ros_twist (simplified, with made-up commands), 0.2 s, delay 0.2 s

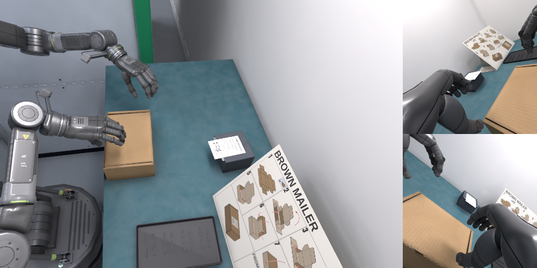R 436 -53 1015, 36 2 -93, 93 2 36, 59, tips 15 10 125, 21 83 125, 4 84 125, -12 85 121, -27 87 109. L 546 124 1017, 26 -43 -87, -65 59 -48, 60, tips 15 -9 124, 21 -84 125, 4 -84 125, -12 -84 122, -28 -87 109. Base. Camera 549 -560 1671, 20 58 -79, 97 -21 9

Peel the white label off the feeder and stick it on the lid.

right_twist: {linear: {x: 0.000, y: -0.006, z: 0.002}, angular: {x: 0.00, y: 0.00, z: 0.00}}
right_gripper: {position: 0.060}
right_thumb: {thumb_x: 0.000, thumb_y: 0.000, thumb_z: 0.000}
right_index: {index_x: 0.000, index_y: 0.000, index_z: 0.000}
right_middle: {middle_x: 0.000, middle_y: 0.000, middle_z: 0.000}
right_ring: {ring_x: 0.000, ring_y: 0.000, ring_z: 0.000}
right_little: {little_x: 0.000, little_y: 0.000, little_z: 0.000}
left_twist: {linear: {x: 0.003, y: -0.005, z: 0.005}, angular: {x: 0.01, y: -0.06, z: -0.08}}
left_gripper: {position: 0.061}
left_thumb: {thumb_x: 0.000, thumb_y: 0.000, thumb_z: 0.000}
left_index: {index_x: 0.000, index_y: 0.000, index_z: 0.000}
left_middle: {middle_x: 0.000, middle_y: 0.000, middle_z: 0.000}
left_ring: {ring_x: 0.000, ring_y: 0.000, ring_z: 0.000}
left_little: {little_x: 0.000, little_y: 0.000, little_z: 0.000}
cmd_vel: {linear: {x: 0.000, y: 0.000}, angular: {z: 0.00}}
